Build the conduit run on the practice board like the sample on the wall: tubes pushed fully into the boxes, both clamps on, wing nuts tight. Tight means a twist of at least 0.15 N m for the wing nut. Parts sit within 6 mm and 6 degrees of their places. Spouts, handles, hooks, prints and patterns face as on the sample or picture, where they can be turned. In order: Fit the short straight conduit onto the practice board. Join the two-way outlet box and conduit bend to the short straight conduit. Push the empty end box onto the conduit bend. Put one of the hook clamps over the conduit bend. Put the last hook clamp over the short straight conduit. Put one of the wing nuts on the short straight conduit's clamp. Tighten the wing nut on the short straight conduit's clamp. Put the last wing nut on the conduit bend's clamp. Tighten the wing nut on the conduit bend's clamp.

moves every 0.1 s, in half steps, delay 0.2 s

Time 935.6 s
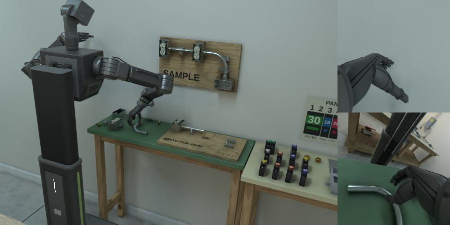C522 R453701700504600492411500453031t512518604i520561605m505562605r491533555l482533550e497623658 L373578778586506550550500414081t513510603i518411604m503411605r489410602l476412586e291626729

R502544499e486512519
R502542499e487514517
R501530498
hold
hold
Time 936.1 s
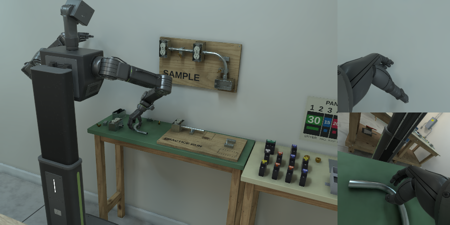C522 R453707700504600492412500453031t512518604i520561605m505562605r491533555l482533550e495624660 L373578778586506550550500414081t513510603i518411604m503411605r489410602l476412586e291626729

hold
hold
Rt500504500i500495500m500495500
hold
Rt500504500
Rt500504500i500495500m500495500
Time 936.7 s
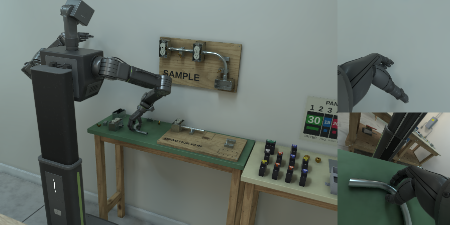C522 R453709700504600492412500453028t512519604i520559605m505560605r491533555l482533550e494625661 L373578778586506550550500414081t513510603i518411604m503411605r489410602l476412586e291626729

Ri500495500m500495500
Rt500503500
Rt500503500i500495500m500495500
Rt500504500i500495500m500495500
Rt500504500i500495500m500495500
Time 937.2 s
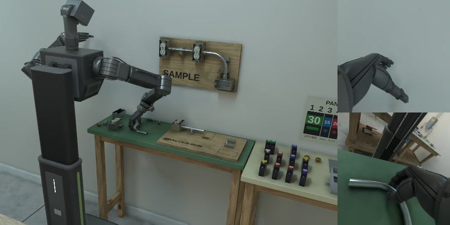C522 R453709700504600492412500453016t512524604i520552605m505553605r491533555l482533550e494625661 L373578778586506550550500414081t513510603i518411604m503411605r489410602l476412586e291626729

Rt501505499i499497499m500498499
Rt502519493i498492496m499493496r500501498l500500498
Rt504530486i497487494m499488493r500500497l501500498
Rt504532484i497485493m499486492
Ri497483493m499485492r500500498l501501498
Rr500500498
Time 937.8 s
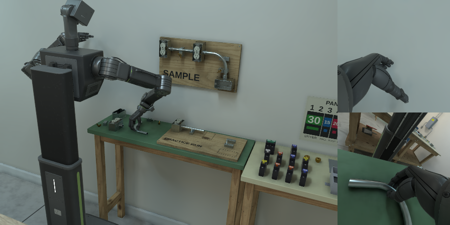C522 R453709700504600492412500453010t513527604i519550605m505550605r492534553l482533548e494625661 L373578778586506550550500414081t513510603i518411604m503411605r489410602l476412586e291626729

Rr500500498l500500498
Rt503530485i500481492r500500498l500500498
hold
Rt501530485r500500498l501499500
Ri492484492
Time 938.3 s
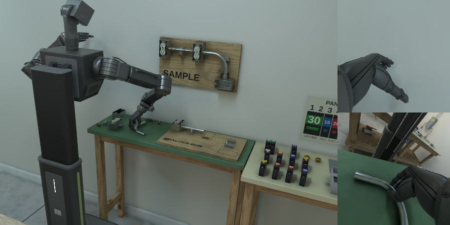C522 R453709700504600492412500453009t514528604i519551606m500548604r492534551l482533546e494625661 L373578778586506550550500414081t513510603i518411604m503411605r489410602l476412586e291626729

Rt503532484
Rt505532485
Rt506533484
Rt507533484
hold
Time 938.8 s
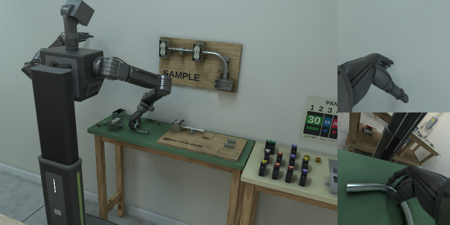C522 R453709700504600492412500453009t511525604i525545604m500548604r492533549l483532546e494625661 L373578778586506550550500414081t513510603i518411604m503411605r489410602l476412586e291626729

hold
hold
hold
R501486498 L505510489496508505500t500496501i500505501m500505500r500505500l500503502
R501472498 L511524483494518513500
R502446501500504500500 L518536474489528522500i500505501m500505500r500505500l500503502
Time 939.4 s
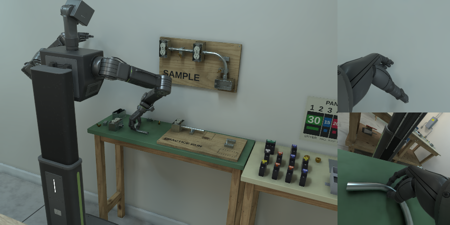C522 R453709700504600492412500453009t512525604i524546604m500548604r492533549l483532546e494625661 L373578778586506550550500414081t513510603i518411604m503411605r489410602l476412586e291626729

R504428501500510500500 L521544471488536526500t500494500i500505500m500505500r500505500l500504502
R507420504500520500500 L524548468489538528500m500505500r500505500l500504502
R511426505500528500500 L524550468491540531500t500488502i500505501m500503500
R514438508500534500500e521466471 L527550466493540531500t500498500i500501500m500502500l501500500
R516450511499536502500e519470472 L526550468493540531500l500501500
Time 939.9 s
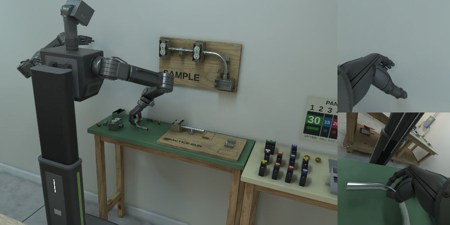C522 R454697701504600492409500458009t513525604i524545604m501547604r492533549l483532546e499619656 L377587773592523531532501405070t513502604i518420605m503419605r490419602l476418589e284622725

R517460511500538500500 L528550469495540532500
R516466511500538500500 L528550469497540532500
R517470511500538500500 L529550467498540533500l500501501
R516474509500540500500 L529550467501540532500
R518478510500540500500 L529552467501538532500
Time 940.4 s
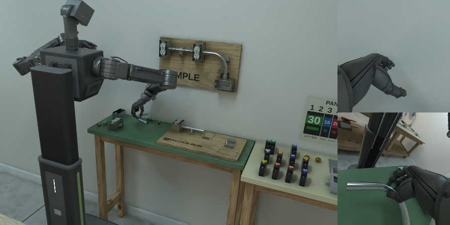C522 R457689703502600491402500480009t513525604i524545604m501547604r492533549l483532546e502614651 L382597767590542507507501400067t513500605i518421606m503420605r490420602l476420589e281619724

R518480510502540501500 L529550467503538530500l500499500
R517480511502540501500 L529552465505540531500
R516482511500540500500 L529552465507540531500
R516484511500540500500 L531552466509540532500
R516486511500540500500 L531552466512540531500
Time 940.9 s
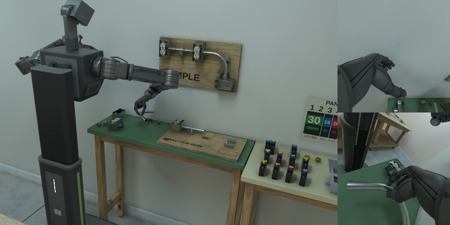C522 R460684706499600491400500508009t513525604i524545604m501547604r492533549l483532546e504612645 L388608760578561484480501402068t513501604i518421605m503420605r490420602l477420590e284619727

R518488510502540501500e506484479 L531550466512540529500
R518488510502540501500e506484481 L532550464514540529500
R518490510500540500500e504488478 L530550463515538527500e539506524
R516490511500540500500e504492478 L530552463517538528500e534494525
R516490511500540500500 L530552463520538525500e532488524
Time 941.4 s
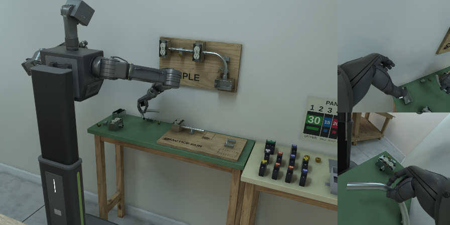C522 R464682708497600492407500536009t513525604i524545604m501547604r492533549l483532546e505610640 L394620753556577471453501412068t513501604i518421605m503420605r490420602l477420590e292622732

R516490511500540500500 L530552463520540525500e532482526
R516490511500540500500 L530552463522540523500e536490525
R516490511501540498500 L530552463522540523500e541492525
R516490511502540499500 L530552463523538521500e539492524
R516490511502540501500 L530552461523538520500e544498521
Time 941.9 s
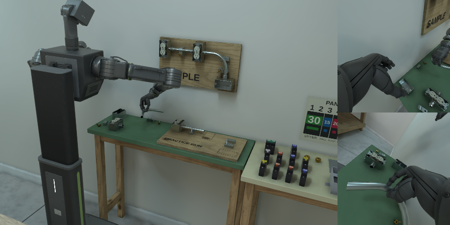C522 R467680711494600493420500560009t513525604i524545604m501547604r492533549l483532546e506608635 L399631746532589469431500428068t513501604i518421605m503420605r490420602l477420590e298620737

R516490509500540500500 L529554461526538518500e545506518
R516490511500540500500 L529554461526540516500e543510515
R514490510500538500500 L529554461529540515500e541502516
R512492508500534500500 L529552461530540513500e541498516
R507492506500524500500 L529552461530538511500
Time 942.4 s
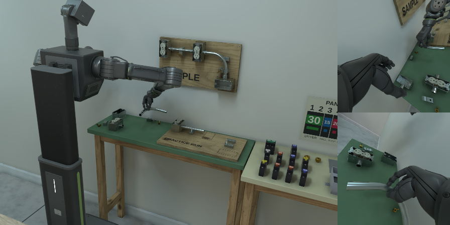C522 R471678713493600495440500580009t513525604i524545604m501547604r492533549l483532546e506606632 L405642739512597480414500449068t513501604i518421605m503420605r490420602l477420590e307620741

L527554460531538509500
L527554460531538509500
L525554459531540507500
R499498498 L525554459530540505500
L525556459530540503500
